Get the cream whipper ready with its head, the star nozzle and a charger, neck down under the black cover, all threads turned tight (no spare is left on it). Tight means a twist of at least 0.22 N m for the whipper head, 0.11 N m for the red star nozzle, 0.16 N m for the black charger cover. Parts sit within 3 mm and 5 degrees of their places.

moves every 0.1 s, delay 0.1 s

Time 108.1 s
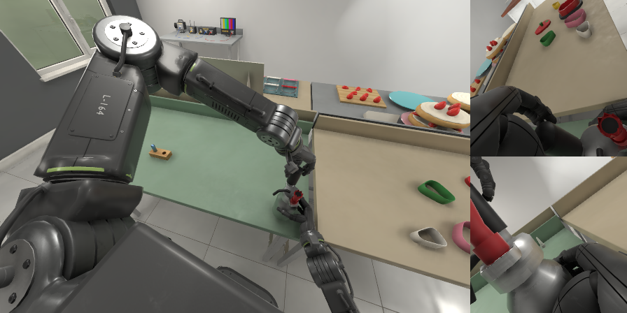C548 R546631309432520571572500569066t513500604i518578605m504579605r490580602l478577591e576625189 L546597316498600499411498455038t513486605i520436606m505436605r492466552l482467547e460526326 E527548

L502498500501425499500r500500503l500500501e566468473
L501499500501425500500l500500501e575453454
L500499500501424501500l500501503e576453442
L500498500502425501500t500498500i500503500m500502500
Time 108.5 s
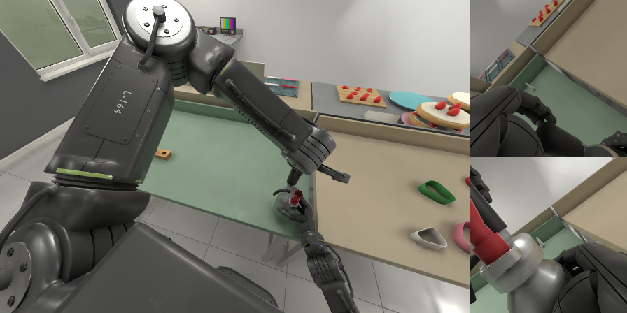C548 R546631309432520571572500569066t513500604i518578605m504579605r490580602l478577591e575625189 L546597316500600498478498402038t513486605i520436606m505436605r492466555l482467548e482513314 E527548

L500498499502432501500t500495500i500506500m500505500e552493463
L499499499501444501500i500506500e541498469
L499499499500468501500t500495500m500505500
L499499498500495500500t500492498i500505499m500503499l501499499e505499495
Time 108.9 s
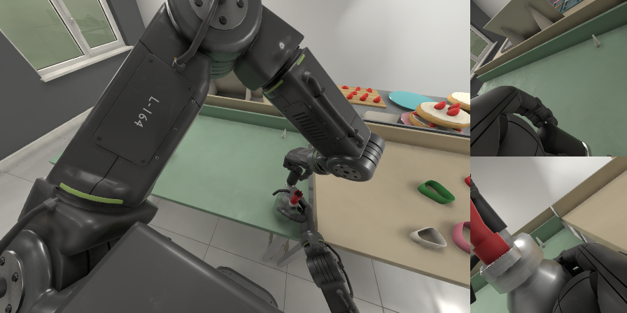C548 R546631309432520571572500569066t513500604i518578605m504579605r490579602l479577591e575625189 L546597317500600500552500415029t513482605i520441606m505440605r492466555l482468550e497511303 E527548

L499500499499526500500t502480494i499510497m500508497r500500498l501499498e482504517
L499500500499551500500t503473490i498515495m500512494
L499500500500567500500t502477492i498513496m500511496r500500497l500500498e457492522
L499499499500574500500i498513496l500500498e445503532
